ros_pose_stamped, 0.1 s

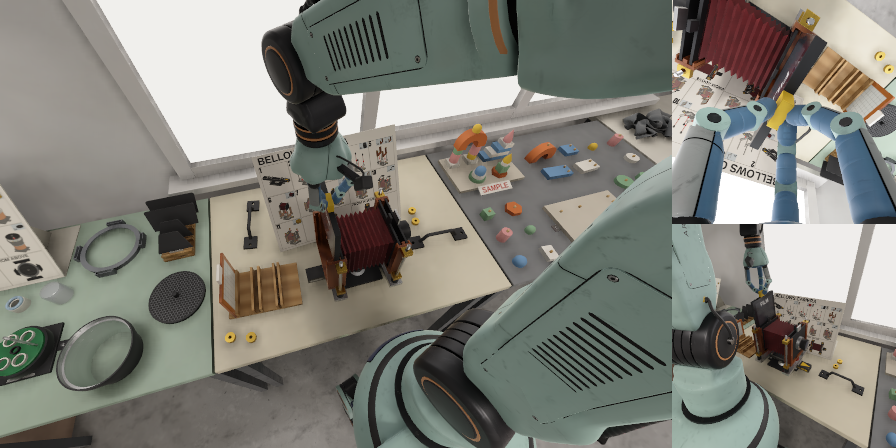R 333 43 371, 0 -6 -100, 23 97 -6, 6, tips 0 -16 147, 6 7 144, -6 7 143. Base. Camera 33 177 771, 50 -26 -83, -46 -89 0
pose: {position: {x: 0.3325, y: 0.0429, z: 0.3713}, orientation: {x: 0.115, y: 0.993, z: -0.031, w: 0.003}}
gripper: {position: 0.0062}
thumb: {thumb_x: 0.0000, thumb_y: -0.0157, thumb_z: 0.1468}
index: {index_x: 0.0059, index_y: 0.0065, index_z: 0.1436}
middle: {middle_x: -0.0058, middle_y: 0.0067, middle_z: 0.1431}
base: {forward: 0.0000, left: 0.0000, turn_left: 0.000}

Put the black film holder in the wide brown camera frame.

pose: {position: {x: 0.3325, y: 0.0429, z: 0.3673}, orientation: {x: 0.115, y: 0.993, z: -0.031, w: 0.003}}
gripper: {position: 0.0000}
thumb: {thumb_x: 0.0000, thumb_y: 0.0000, thumb_z: 0.1389}
index: {index_x: -0.0047, index_y: -0.0030, index_z: 0.1358}
middle: {middle_x: 0.0038, middle_y: -0.0019, middle_z: 0.1363}
base: {forward: -0.0001, left: -0.0002, turn_left: 0.000}
